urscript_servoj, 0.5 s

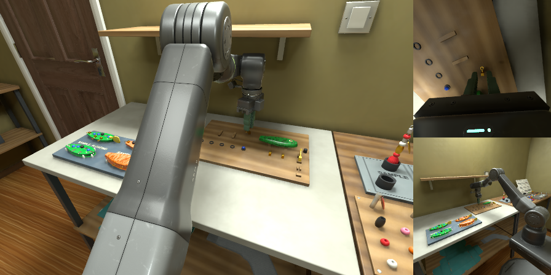R joints -5 58 42 0 79 -67, 751 -3 47, 0 0 -100, 95 -31 0, 20. Torso joints 338. Base. Camera 67 -121 421, 78 34 -53, 38 -93 -3
servoj([-0.0905, 1.0191, 0.7322, -0.0016, 1.3848, -1.1609])
rq_move(210)
set_torso([0.338])
set_base([0.000, 0.000, 0.0000])

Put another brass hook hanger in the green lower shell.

servoj([-0.0883, 1.0335, 0.7464, -0.0016, 1.3570, -1.2022])
